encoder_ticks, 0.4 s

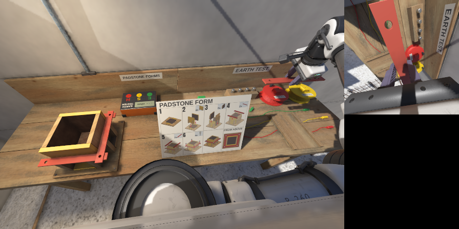R joints 94 100 -76 74 -96 85 -106, 623 -565 315, 26 -31 -91, 96 -1 28, 30. Torso joints 664. Base. Camera 244 -8 647, 60 -7 -80, -11 -99 0
3121,3190,1179,2890,956,3018,839,30,664,0,0,2048

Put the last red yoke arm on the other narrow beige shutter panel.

3121,3191,1179,2890,955,3018,839,1,664,2,55,2048
